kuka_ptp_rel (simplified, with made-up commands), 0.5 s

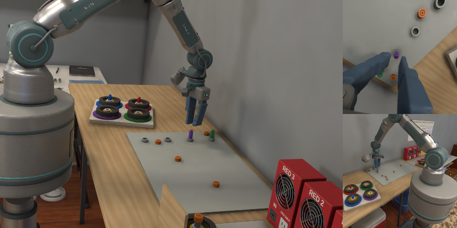R joints -9 50 92 3 38 -16, 624 124 87, 0 1 -100, -40 92 1, 24. Torso joints 269. Base. Camera 40 -1373 676, 30 89 -33, 95 -28 11

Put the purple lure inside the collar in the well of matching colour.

PTP_REL {A1 0.05, A2 0.48, A3 -0.01, A4 0.01, A5 -0.47, A6 -0.07}
